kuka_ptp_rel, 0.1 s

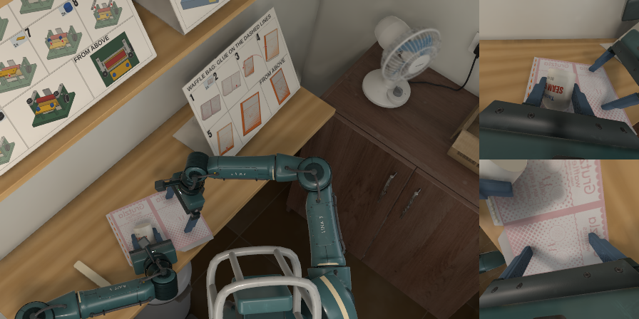R joints 113 23 -114 86 -58 66 -38, 502 -45 14, 0 27 -96, 100 1 0, 110. L joints 93 37 -96 137 26 -91 95, 458 76 51, 88 -11 -46, -13 -99 0, 47. Torso joints 245. Base. Camera -243 295 1551, 45 -32 -84, -48 -87 7

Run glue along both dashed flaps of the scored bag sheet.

R: GRIP(110.0)
L: PTP_REL {A1 -0.08, A2 1.62, A3 -0.05, A4 0.48, A5 -0.22, A6 0.96, A7 -0.58}
L: GRIP(37.0)
